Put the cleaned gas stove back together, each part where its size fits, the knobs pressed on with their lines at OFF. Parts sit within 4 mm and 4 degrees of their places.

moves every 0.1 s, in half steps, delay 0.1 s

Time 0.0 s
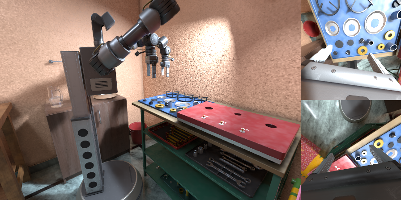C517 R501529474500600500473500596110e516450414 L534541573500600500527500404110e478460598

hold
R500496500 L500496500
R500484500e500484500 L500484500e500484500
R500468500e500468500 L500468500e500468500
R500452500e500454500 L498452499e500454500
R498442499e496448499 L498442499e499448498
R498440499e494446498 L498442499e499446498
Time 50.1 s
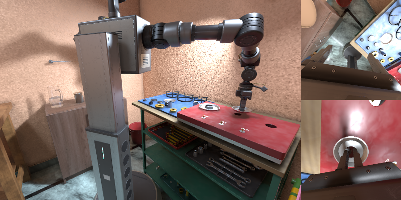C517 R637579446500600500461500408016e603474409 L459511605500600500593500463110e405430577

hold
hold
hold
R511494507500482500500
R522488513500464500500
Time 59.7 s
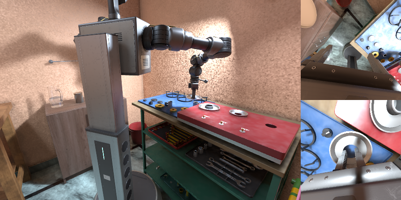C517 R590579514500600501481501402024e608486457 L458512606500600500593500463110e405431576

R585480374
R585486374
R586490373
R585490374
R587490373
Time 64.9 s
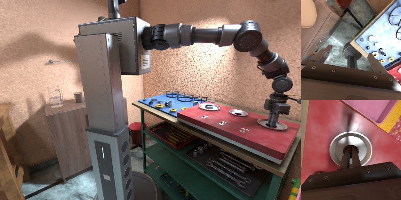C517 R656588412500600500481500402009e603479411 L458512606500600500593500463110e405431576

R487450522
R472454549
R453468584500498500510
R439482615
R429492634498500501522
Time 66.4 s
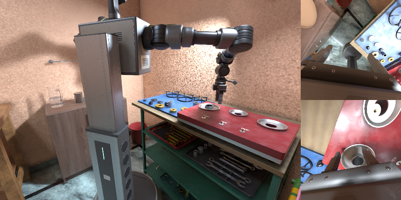C517 R615577489501600500481500402065e609482438 L458512606500600500593500463110e405431576

R424504638
R427510635
R433514628
R445520602
R462526568
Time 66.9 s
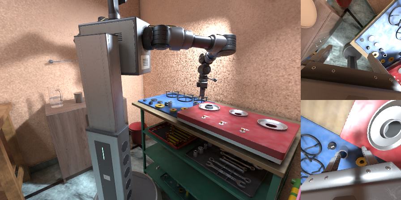C517 R598579520500600500481500402065e606487468 L458512606500600500593500463110e405431576

R480526533
R493518511
R499510503
hold
R500500500
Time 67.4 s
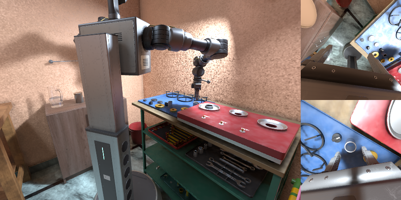C517 R594583527500600500481500402065e604490473 L458511605500600500593500463110e405431576

hold
hold
R500516500
R503534501
R503550501
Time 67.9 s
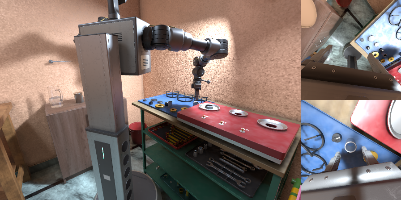C517 R594584527500600500481500402065e604490473 L458512606500600500593500463110e405431576

R501550502
R500542500
R499528498500500500469
R500514500
hold
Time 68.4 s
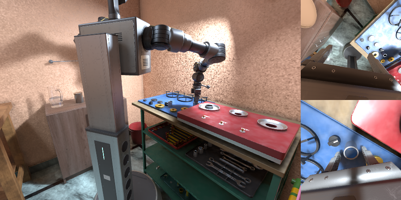C517 R595594527500600500481500402065e602495475 L458512606500600500593500463110e405431576

hold
hold
hold
hold
hold
R501474497e506480493
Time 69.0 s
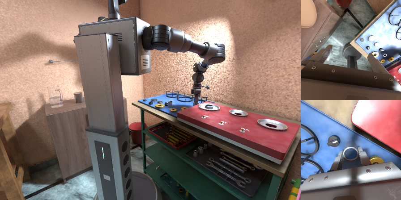C517 R594595527500600500481500402044e602496475 L458512606500600500593500463110e405431576

R502446495e511464489
R508406482
R518384463
R533390436e529430418
R547416409500500500500e526442400
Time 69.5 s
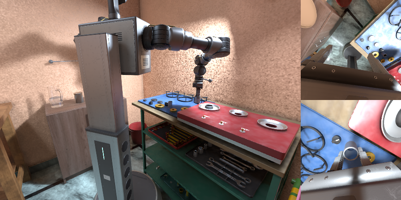C517 R598575521500600500482500402044e607484466 L458512606500600500593500463110e405431576

R560448383e521460381
R570466369e513474365
R575480360
R573486361
R573492359
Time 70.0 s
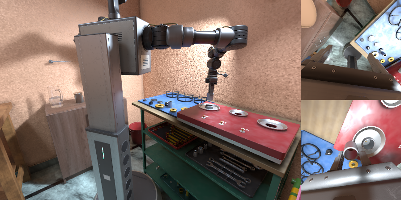C517 R612567495500600500481500402044e609478441 L459512606500600500593500463110e405431577

R571494362
R574498358
R573498361
R575498358
R573496361
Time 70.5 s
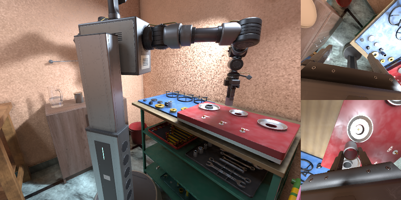C517 R631566459500600500481500402044e603476409 L458512606500600500593500463110e404431576

R575498360
R575498360
R573498361e484500470
R571498366
R562510382
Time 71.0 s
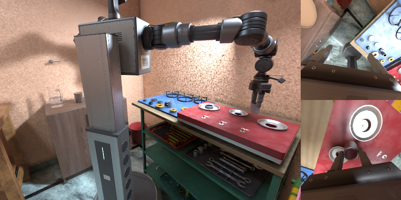C517 R649566425500600501481501402044e598475399 L458512605500600500593500463110e404431576

R550520406
R530532444
R514534475
R504528494
R500516500
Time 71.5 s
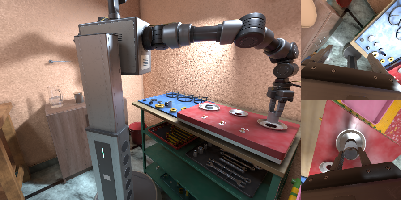C517 R656573412500600500482500402044e600476403 L458512606500600500593500463110e405431576

hold
hold
hold
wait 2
R500504500
R500508500
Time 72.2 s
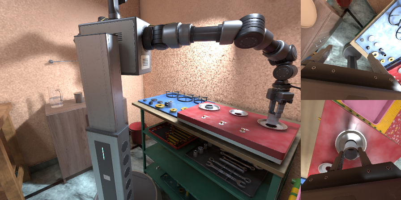C517 R656573412500600500481500402044e600476404 L458512606500600500593500463110e405431576

R499512498
R500512500
R500510500
R498508501
R498506501
